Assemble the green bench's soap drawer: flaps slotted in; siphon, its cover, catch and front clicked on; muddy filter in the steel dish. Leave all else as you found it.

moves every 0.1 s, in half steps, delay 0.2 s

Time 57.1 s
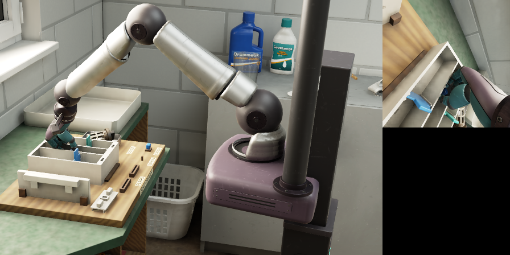C523 R412684631540586530410533528008t515530625i515562626m506544574r490540566l478539559e475571578

Ri501494497m500500497r500500497l501500497
Rt501507498i501494498
Rm500500497r500500497l500500498
Rm500500497r500500497l500500498
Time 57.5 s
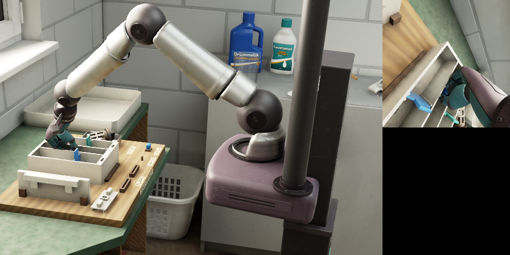C523 R412684631541586530410533528007t515530624i516561625m506544572r490540564l479539557e475571578

Rt501506499m500500497r500500497l500501498
Rt501505499i501495499m500500497r500501498
Rl500501499
hold
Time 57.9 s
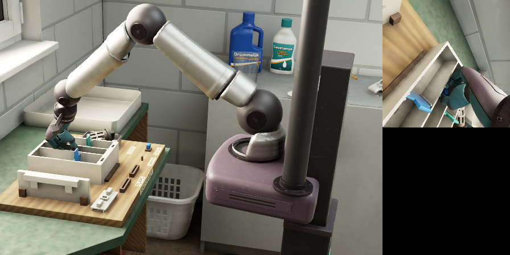C523 R413684631541586530410533528007t515530624i516561625m507544569r490540561l479540555e475571578

R504498500502500502500i500495499
R504498500502502506500
R504496500502504510500
R504494500502506514500
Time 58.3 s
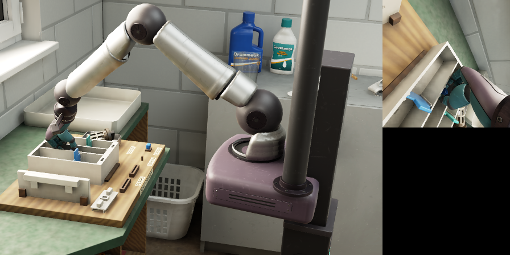C523 R413684631540586531410532528007t515530624i516561626m507544567r490541560l479540554e475571578

R506492500503506518500
R506490500505506524500
R506490500507508528500
R508490498507508530500
